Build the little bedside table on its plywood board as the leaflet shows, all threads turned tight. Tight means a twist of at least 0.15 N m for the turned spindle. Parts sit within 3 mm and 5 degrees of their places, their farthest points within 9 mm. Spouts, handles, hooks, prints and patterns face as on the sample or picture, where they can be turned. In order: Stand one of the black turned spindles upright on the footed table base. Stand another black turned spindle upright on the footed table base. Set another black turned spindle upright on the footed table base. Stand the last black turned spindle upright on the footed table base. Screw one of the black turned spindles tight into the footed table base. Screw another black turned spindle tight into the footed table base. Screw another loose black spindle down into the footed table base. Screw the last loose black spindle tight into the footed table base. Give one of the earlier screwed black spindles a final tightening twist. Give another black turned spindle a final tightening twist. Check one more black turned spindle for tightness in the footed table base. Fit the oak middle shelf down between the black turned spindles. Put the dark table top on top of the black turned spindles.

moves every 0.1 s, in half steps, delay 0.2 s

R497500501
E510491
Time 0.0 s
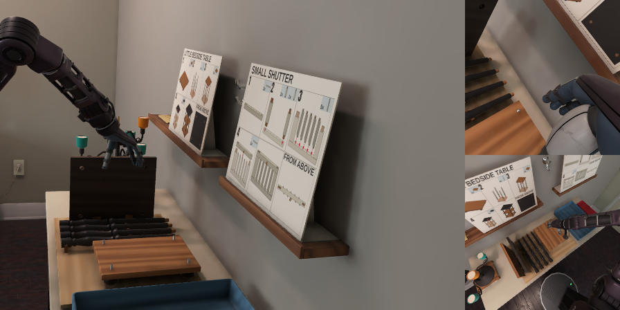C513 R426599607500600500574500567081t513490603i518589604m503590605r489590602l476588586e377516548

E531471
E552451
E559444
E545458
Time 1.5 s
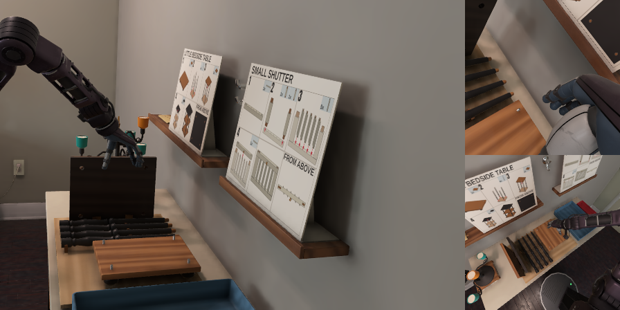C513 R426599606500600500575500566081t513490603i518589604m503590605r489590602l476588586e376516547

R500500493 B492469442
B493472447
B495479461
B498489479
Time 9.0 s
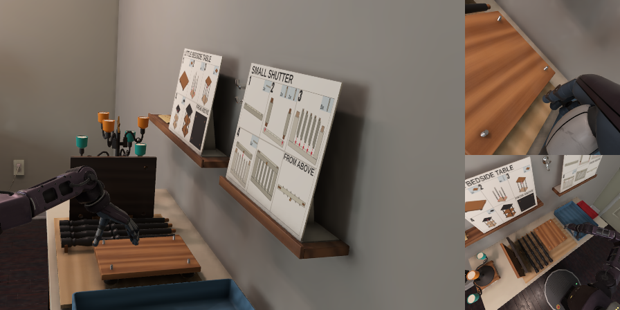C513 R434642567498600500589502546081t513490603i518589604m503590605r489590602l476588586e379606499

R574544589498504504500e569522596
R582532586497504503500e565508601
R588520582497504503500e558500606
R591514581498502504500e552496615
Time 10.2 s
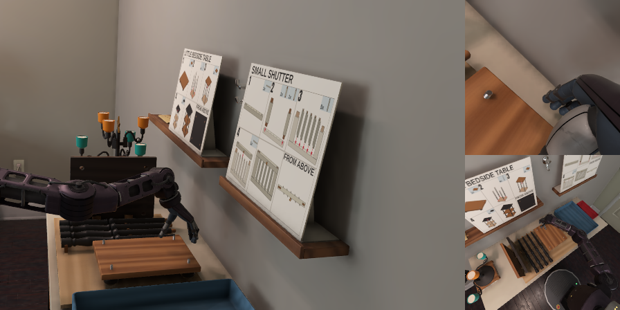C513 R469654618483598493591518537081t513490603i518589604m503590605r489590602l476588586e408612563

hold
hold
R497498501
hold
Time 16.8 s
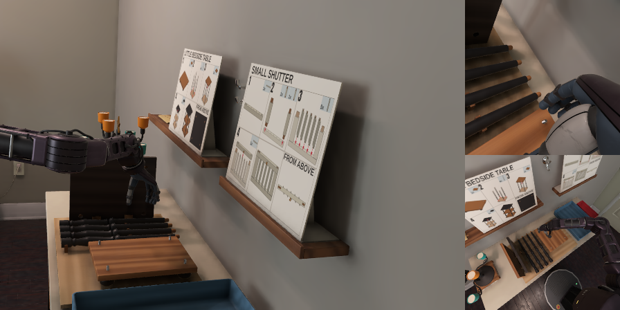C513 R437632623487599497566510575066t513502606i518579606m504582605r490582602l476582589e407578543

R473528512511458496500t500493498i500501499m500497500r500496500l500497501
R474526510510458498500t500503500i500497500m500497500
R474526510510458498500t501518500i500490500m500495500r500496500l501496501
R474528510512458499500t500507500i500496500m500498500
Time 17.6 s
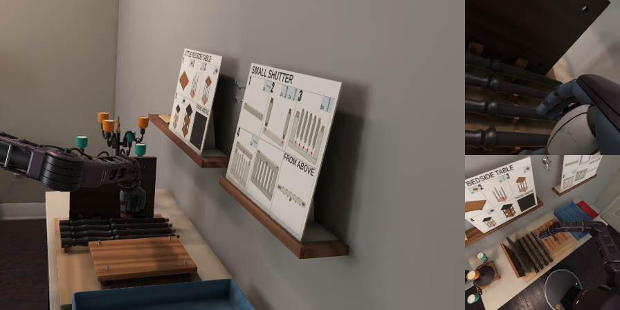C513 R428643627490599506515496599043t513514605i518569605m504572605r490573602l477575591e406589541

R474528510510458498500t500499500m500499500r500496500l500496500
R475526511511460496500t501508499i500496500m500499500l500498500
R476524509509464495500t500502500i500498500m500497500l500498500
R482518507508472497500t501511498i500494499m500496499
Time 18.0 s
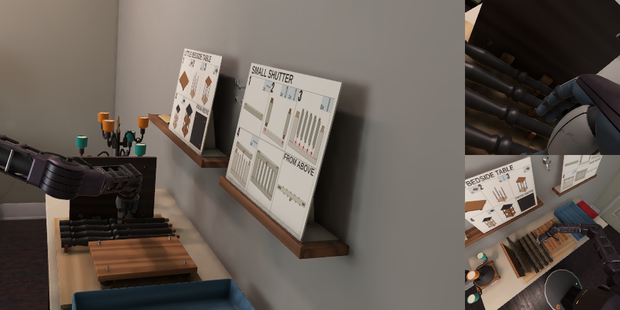C513 R423649630490599510487489599045t512511605i518568605m504569605r490568602l477570592e405594544

R487512505504480500500t500497500i500500499m500498500
R492506503503488499500i500501500
hold
hold
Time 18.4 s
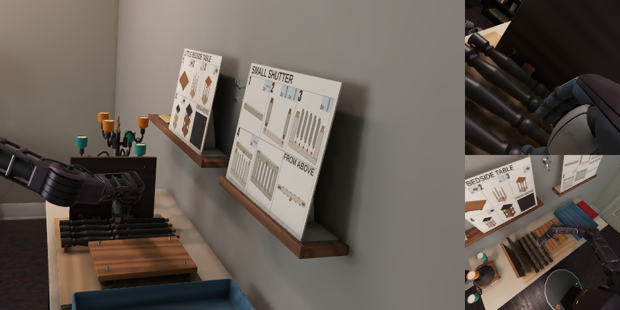C513 R420652631489599513468484593033t513519604i518563605m504566605r490567602l477568592e404599548

hold
R500524500498502499500
R500548500
R500560500
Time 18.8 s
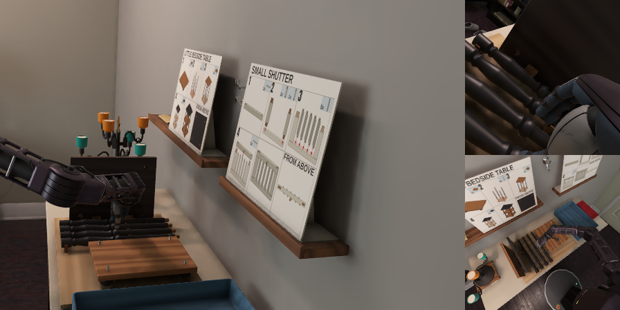C513 R419653631489599513465484592040t513513604i518566605m504566605r490567602l477568592e404600548

R500554500
R498548499
R496542500e493516510
R499530497t499497501
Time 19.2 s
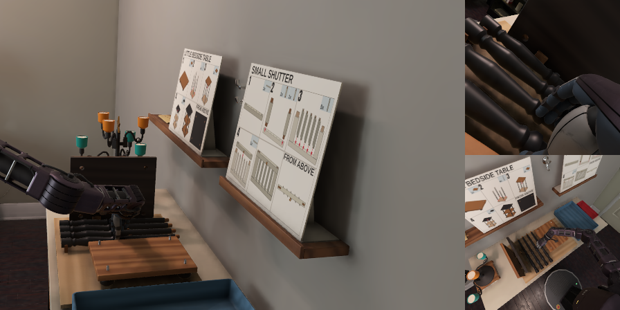C513 R420664631489599513466484593039t513514604i518566605m504566605r490567602l477568592e402605551

Rt500497501i500495500m500495500r500495500l500495500
hold
Rt499498500i500495500r500495500l500495500
Ri500495500m499496500r500495500l500495500
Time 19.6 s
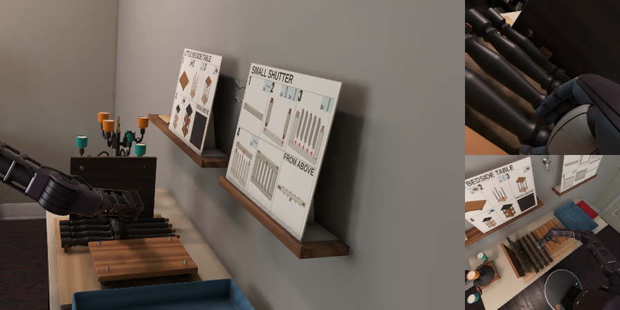C513 R420667631490599513466484593033t513518604i518564605m504563605r490564602l477565592e402607552

Ri500495500m499496500r500495500l500495500
Ri500495500m500496500r500495500l500495500
Ri500495500m500501500r500495500l500495500
Ri500495500r500495500l500495500
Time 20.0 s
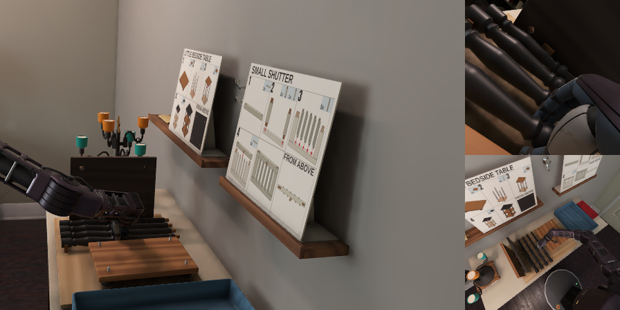C513 R420668631490599513466485593029t513517604i518557605m503559605r490558602l477559592e401607552

Ri500495500r500495500l500495500
Rt500507499i500497499m500498500r500499500l500498500
Rt501516497i500493497m500496499r500497499
R498500499t502525493i500488495m500493498r500496499
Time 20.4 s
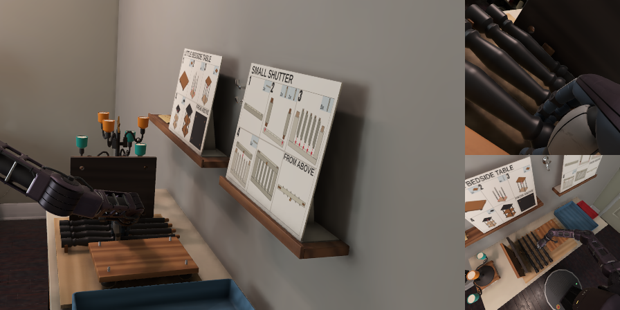C513 R420668631490599513466485593028t513516604i518554606m503559605r490554603l476554592e401607552

Rt502523492i499487495m500493498l501499500
Rt501522492i499485495m500491497r500495498l501497500
Rt500520493i499484495m501490498
Rm501490497
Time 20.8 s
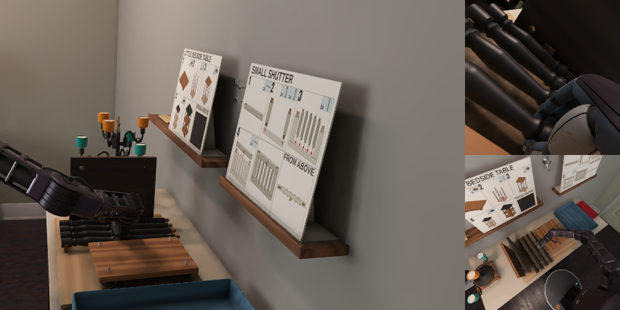C513 R420669631490599513466485593018t515525603i517553605m503557605r490554602l477554592e401607552

R498498499t499521493l501497499
Rt499521492i500486495l501497499
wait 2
R499468497
R499438493502502496500
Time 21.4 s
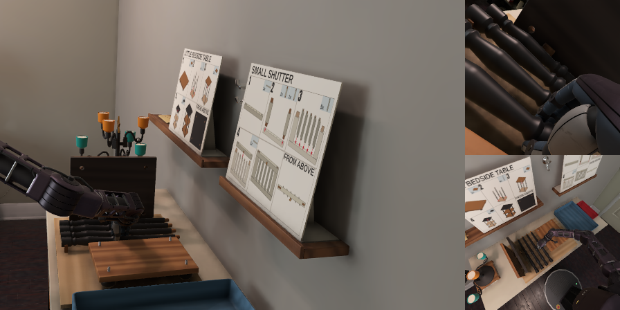C513 R420669631490599513466485593017t515524604i517552605m504556605r489553602l477552592e401607552

R501416483506500487500
R499416473512498477500t497515495i500491497m500495498r501498500l500499500
R498426464516498468500t497518494i500490496m500494498
R499442458516498463500t497521493i500489496e488464418
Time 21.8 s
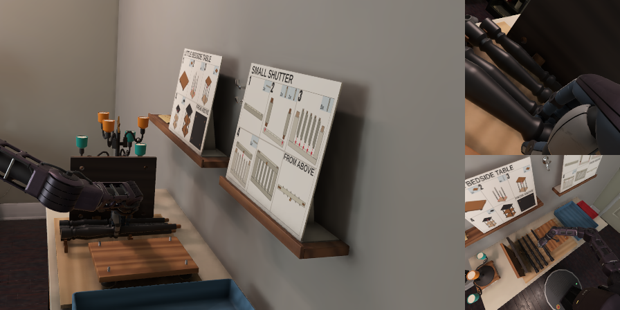C513 R420657629495599515465484592017t514523604i517551605m504555605r489552601l477551591e403603547

R500450454517496462500t498524492i500488496m500493498r500497499e483466420
R501452452517496462500r500496499l501498500
R502452451519496462500
R505446448519496462500t498523491
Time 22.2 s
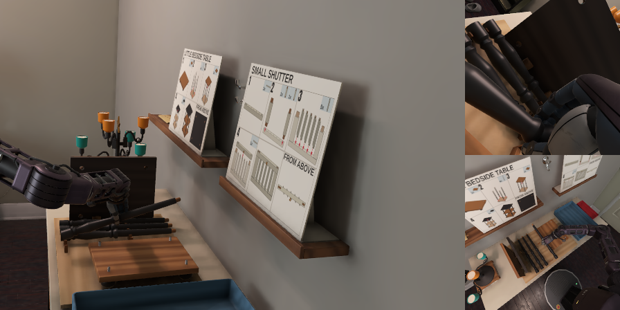C513 R421646621519595526459483590018t514523604i518551605m503556605r490552602l476552592e401595532

R511436439519496462500
R515428432517496462500
R521422428518494464500
R528418427517492466500
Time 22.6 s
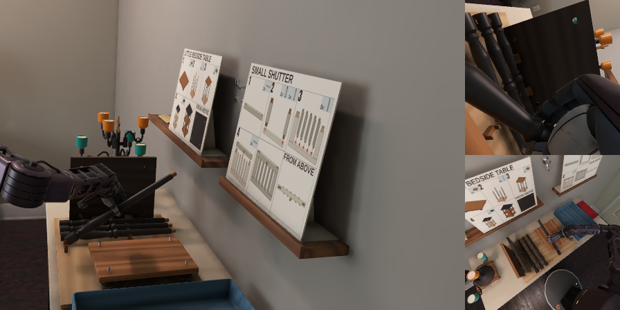C513 R424634610541583538453483587018t514523604i518551605m503555605r490552602l477552592e394590517

R542428433517494466500l500497499
R554442441518494464500
R567462453521496463500
R573476464521496463500
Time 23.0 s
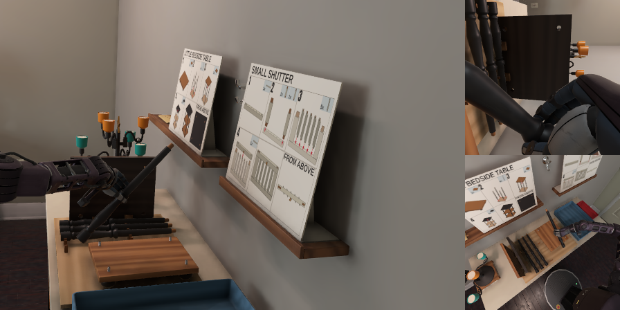C513 R431619596557566549446485583018t514523604i518551605m503555605r490552602l476552592e384584504

R578490476521498461500
R582498482521498461500
R585502485521498461500e514568532
R585504485521498461500e517584547
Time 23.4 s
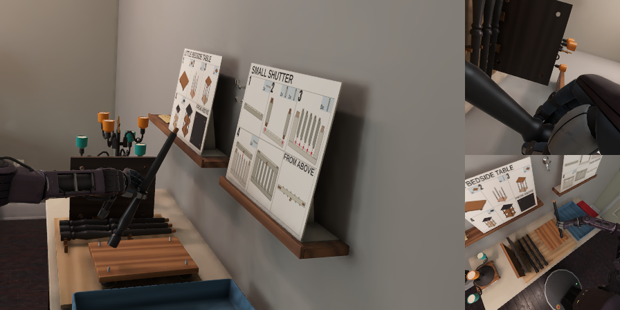C513 R446614589569542558440488579018t514523604i518550605m503555605r490552602l476551592e382585502

R582506483521498463500e519590561
R577504484517500466500e522586573
R561502490514500473500e520572574
R542502494511500481500e516558568
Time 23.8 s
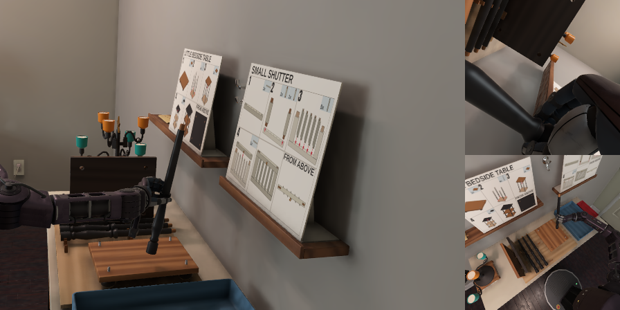C513 R463614586575515564436492577018t514523604i518550605m503555605r490552602l476551592e386600511

R521502498t497523491r500496499l502497499e509532543
hold
hold
Rt496523491r501495498l501498500
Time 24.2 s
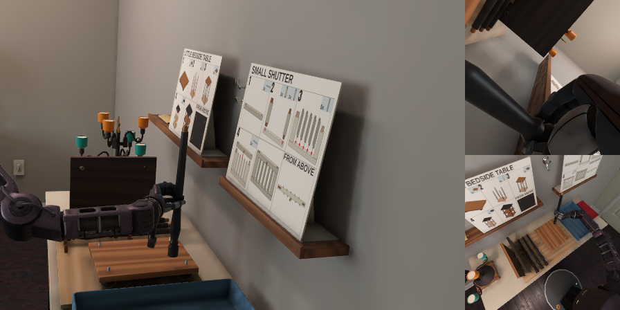C513 R471615585576503565435494576018t514523604i518550605m503555605r490552602l477551592e389612523

hold
hold
R507502514499500497500
R517506525500500496500e515512540
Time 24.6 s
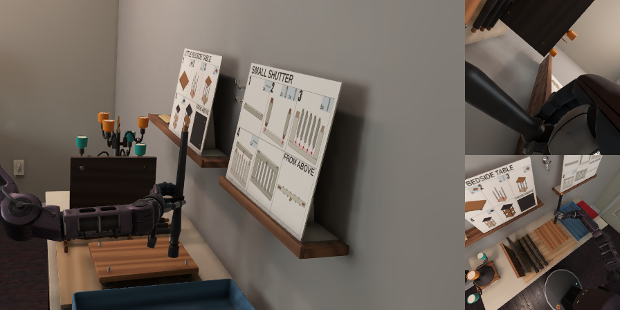C513 R471615585576503565435494576018t513522604i518550605m503555605r490552602l477552592e389612524

R525508533498502495500e520518559
R525510533e519518565
R517510525499500497500e515512555
R507512514e507512538
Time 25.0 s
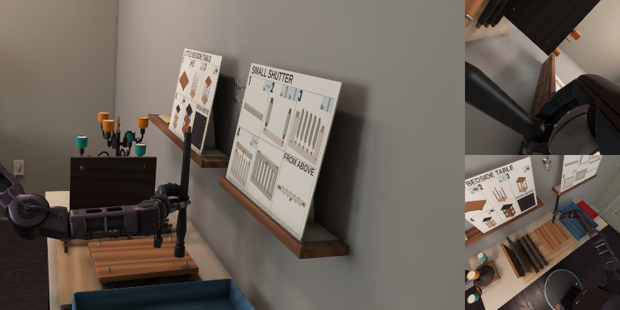C513 R475616589576501564436496576018t513522604i518550605m503555605r490552602l477552592e391614530

hold
R497500501
hold
R497498503
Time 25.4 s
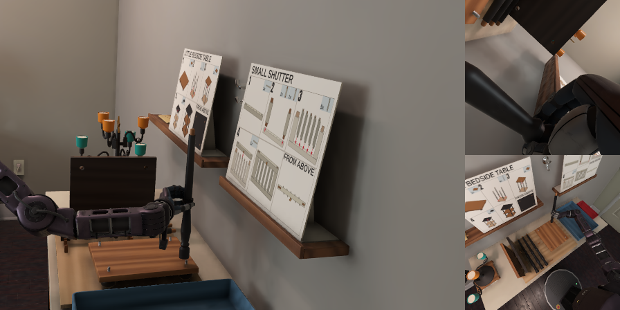C513 R477618592576501565435497576018t513522604i518550605m503555605r490552602l477552592e393616538

hold
hold
Ri499490496m501493497r500496499l500497499
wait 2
R500498500
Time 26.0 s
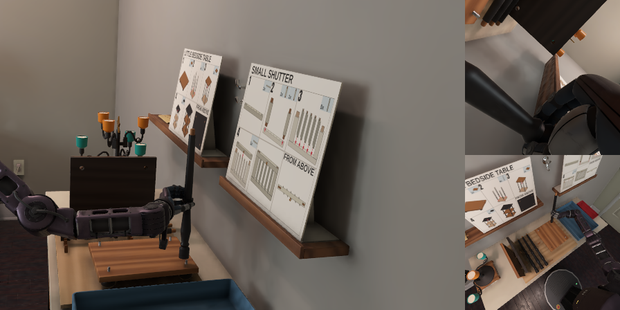C513 R477618592576501565435497576017t513522604i518550605m504555605r490552602l477551592e393616538

R503502499e503502519
R505504498e505506533
R506506501e506506540
R506506501e506502542
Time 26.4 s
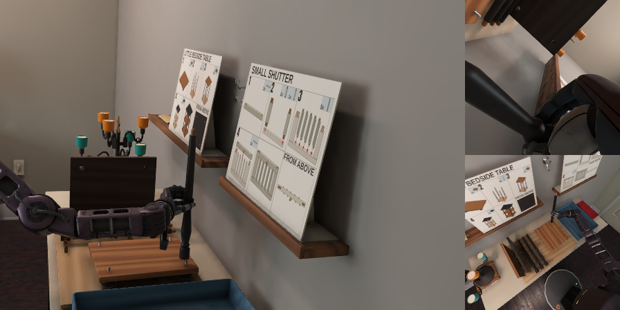C513 R478619591576501565435497576017t513522604i518550605m504555605r490552603l477551592e394616539

Re507502538
R500502500e503502532
R496504498e501504518
R495504498502502501500e498506505
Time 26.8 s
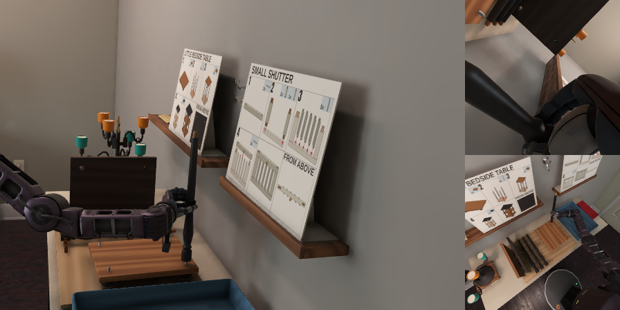C513 R479620591576501565435497576017t513522604i518550605m504555605r490552603l477551592e395617547

R495502498
R495502498
hold
hold
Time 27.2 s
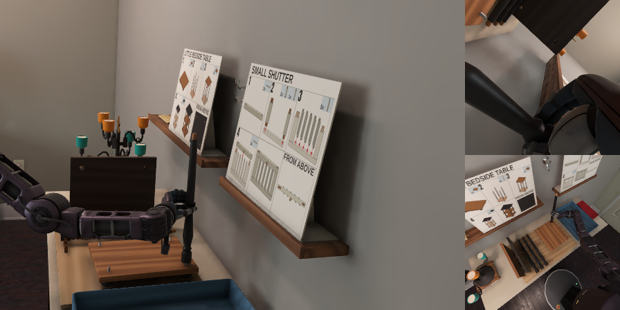C513 R479621591577500564436496577018t513522604i518550605m504555605r490552602l477551592e395618549

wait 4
R495496502
hold
Rr500495498
hold
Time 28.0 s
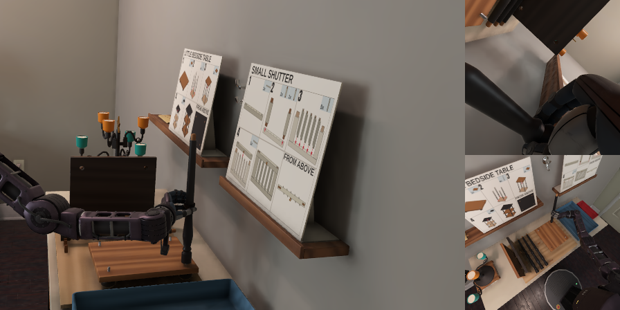C513 R478621591577500564436496577018t513522604i518550605m504555605r490552602l477551592e394619549

hold
R497498501t498516496i499494498m500496499r501497499l500499500
Rt499504500i500499500m500499500r500499500
Rt500499500i500502500m500502500r500502500l500502500
Rt500497500i501504500m500504500r500504500l500503500
Rt499495499i500509500m500507500r500508500l500507500
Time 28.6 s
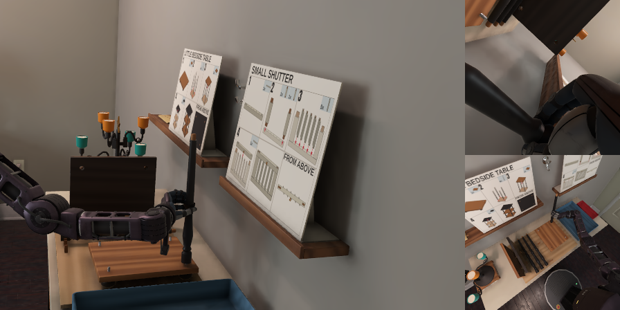C513 R478621591577500564436496577019t513521604i517550605m504555605r490552602l477551592e394619549

Rt499488500i500516500m500512500r500512500l499515501
Rt498489499m500509500r500511500l500513500
Rt499492500i500508500r500509500l500511499
Rt499500500m499501500
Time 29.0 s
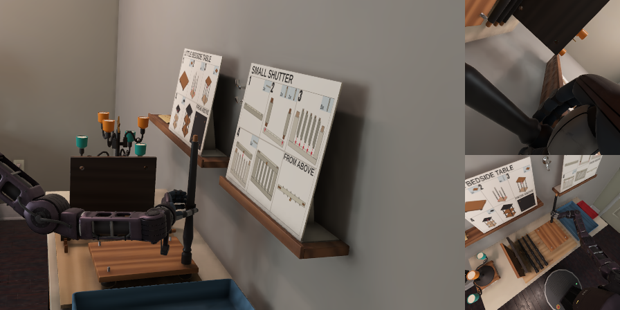C513 R479621591577500564436496577034t513514604i518559605m504563605r490560603l477559592e394619549

Rt500503500
hold
Rt500502500
hold
hold
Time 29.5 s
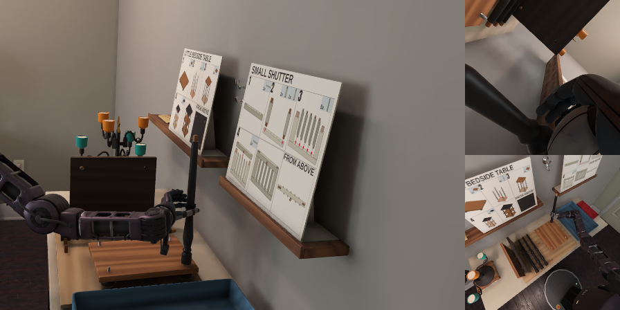C513 R478621591577501564436496577045t512510604i518567605m503568605r490568603l477570591e394619549

R474500484499500502500e477524472
R450502474498500505500e453544447
R434508491493500516500e445546436
R435512524490500528500t500501500r500499500l500499500e453530442
R440520548485500535500e466518459
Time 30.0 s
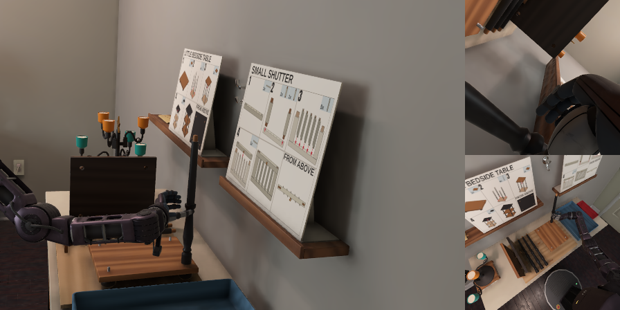C513 R473622587577504564436495577044t512511604i518567605m503568605r490568603l477570591e390623545

R445524555483500538500e479512473
R450524554483500538500
R449522552483500538500t500501500i500499500
R449522552484500537500m500499500
